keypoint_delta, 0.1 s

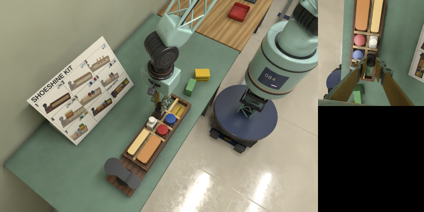R 6 847 477, 0 100 0, -83 0 56, 26. Camera 1814, 0 88 48, 100 0 0

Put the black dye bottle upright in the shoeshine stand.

R499504499493499506508499494
